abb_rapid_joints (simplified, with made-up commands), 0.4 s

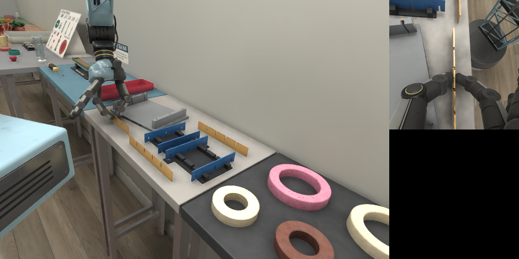R joints 1 47 22 104 -31 65 -103, 587 77 917, -39 -34 -86, -78 62 10, 0, tips 0 -11 175, 30 119 162, 0 9 177, -30 119 162. Torso joints 567. Camera -64 -345 1262, 87 19 -46, 26 -96 8
MoveAbsJ [1.5,47.4,22.0,104.3,-30.9,65.0,-103.1], v10, fine, tool0;
g_MoveTo 0.0;
Set_thumb [0.0,-11.3,175.1];
Set_index [30.3,119.3,161.6];
Set_middle [0.0,9.0,177.2];
Set_ring [-30.3,119.3,161.6];
Set_torso [567.0];

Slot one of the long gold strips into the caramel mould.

MoveAbsJ [2.8,43.7,23.1,103.2,-29.9,69.1,-106.3], v150, fine, tool0;
g_MoveTo 0.6;
Set_thumb [0.0,3.7,168.1];
Set_index [30.3,107.0,169.8];
Set_middle [0.0,-14.8,164.2];
Set_ring [-30.3,107.0,169.8];
